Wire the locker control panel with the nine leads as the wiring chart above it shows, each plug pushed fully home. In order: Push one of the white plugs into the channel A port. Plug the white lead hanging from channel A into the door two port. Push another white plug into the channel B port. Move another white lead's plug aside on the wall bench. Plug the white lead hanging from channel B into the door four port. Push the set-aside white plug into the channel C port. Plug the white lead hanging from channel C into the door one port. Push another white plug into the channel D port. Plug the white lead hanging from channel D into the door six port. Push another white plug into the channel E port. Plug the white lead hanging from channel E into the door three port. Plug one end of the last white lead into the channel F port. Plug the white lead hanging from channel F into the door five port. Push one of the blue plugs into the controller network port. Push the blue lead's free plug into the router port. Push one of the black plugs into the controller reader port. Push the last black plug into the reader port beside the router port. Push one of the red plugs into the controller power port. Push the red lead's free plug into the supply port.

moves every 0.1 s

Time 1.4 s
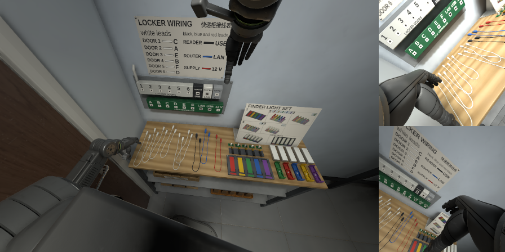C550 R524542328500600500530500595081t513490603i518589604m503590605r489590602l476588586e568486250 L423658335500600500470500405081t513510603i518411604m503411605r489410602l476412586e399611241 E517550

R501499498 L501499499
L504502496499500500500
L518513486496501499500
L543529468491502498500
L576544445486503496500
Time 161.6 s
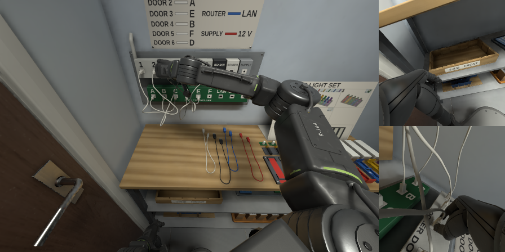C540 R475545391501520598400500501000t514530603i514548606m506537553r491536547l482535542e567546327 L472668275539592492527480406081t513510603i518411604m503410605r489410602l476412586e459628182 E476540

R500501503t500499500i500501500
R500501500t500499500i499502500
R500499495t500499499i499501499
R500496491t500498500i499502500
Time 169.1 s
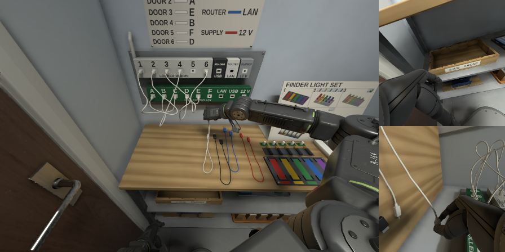C540 R523596378502571571400500503001t513530604i514549606m505538553r492535548l482535543e602558302 L472668274539592491527480406081t513510603i518411604m503410605r489410602l476412586e458627181 E476540

R501433499
R500437504
R500452511
R499468515
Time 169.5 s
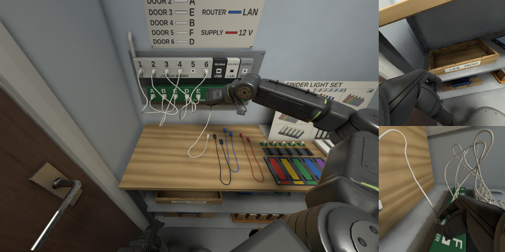C540 R523577380501571571400500502001t513530604i514549606m505538553r491536547l482535543e602554302 L472668274539592491527480406081t513510603i518411604m503410605r489410602l476412586e458627181 E476540

R499482513
R499491509
hold
R500497501
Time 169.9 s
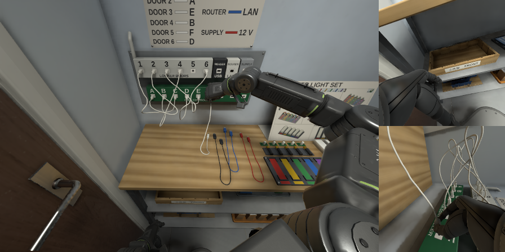C540 R523574383501571570400500502001t513530604i514549606m505538553r491536547l482535543e600553304 L472668274539592491527480406081t513510603i518411604m503410605r489410602l476412586e458627180 E476540

hold
hold
hold
hold
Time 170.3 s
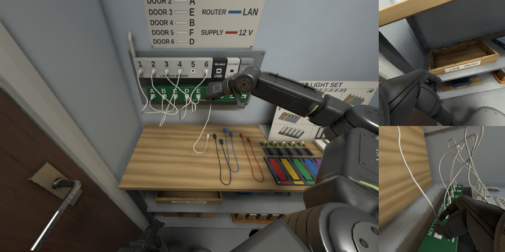C540 R523574383502571571400500502001t513530604i514549606m505538553r491536547l482535543e600553305 L472668274539592491527480406081t513510603i518411604m503410605r489410602l476412586e458627180 E476540

hold
hold
hold
hold
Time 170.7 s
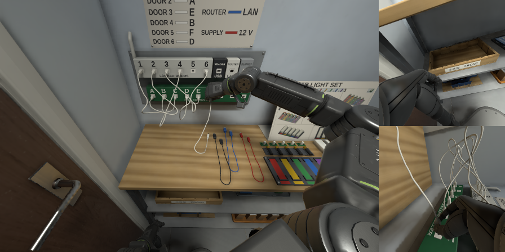C540 R523574383502571571400500502001t513530604i514549606m505538553r491536547l482535543e600553305 L472668274539592491527480406081t513510603i518411604m503410605r489410602l476412586e458627180 E476540

hold
R500499501e498495501
R499499504e498496502
R499499507
